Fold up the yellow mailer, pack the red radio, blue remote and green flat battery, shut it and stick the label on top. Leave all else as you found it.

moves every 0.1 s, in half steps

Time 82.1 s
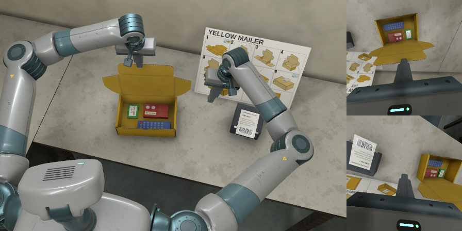C563 R541810426479598501402479504000e593754350 L474777444501598521400500504000e392727410

L495512462503500500500
L494518451507500501500
L494532435513500500500
L493546424516500500500
L494564427516500500500e489536501
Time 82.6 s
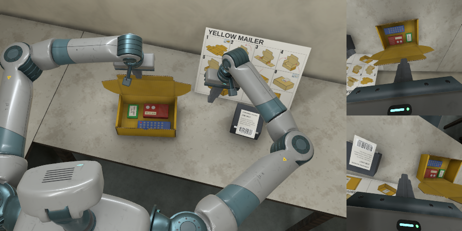C563 R541810426479598501402479504000e593754350 L473779432501595530400500504000e389728410

L495582441511500499500e493542502
L495592462506500500500
L495590475
L496586489
L497582503
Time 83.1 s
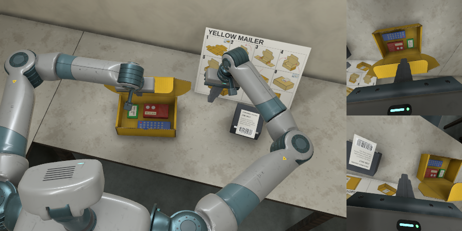C563 R541810427479598501402479504000e593754350 L473799425501594534400500504000e388740410

L498574521
L498558530
L497514513
L496462489
L497408482e505444504
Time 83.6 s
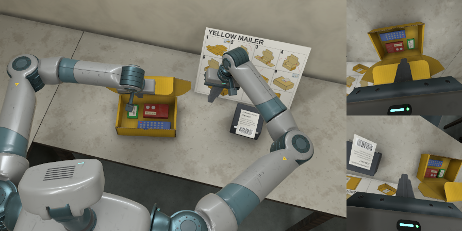C563 R541810427479598501402479504000e593754350 L473802428501594534400500504000e387743410

R496496499 L491384492
R492494506502500501500 L459404502495502496500
R487492518502500504500 L420442505491502492500
R480486533500500506500 L375472499485502487500
R474482541499500507500 L351484487480502483500
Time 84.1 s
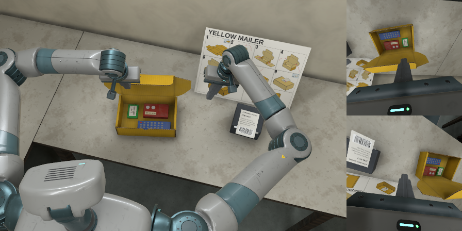C563 R538809431476597501403476504000e590754354 L456786427508596527400507505000e367735407

R470480545501500508500 L354494450479504482500e328518449
R471480546502500510500 L371510423476504482500e336526440
R473482545502500510500 L396534459474504481500
R473486538501500508500 L413558526474504481500
R474490531 L427570596474504481500
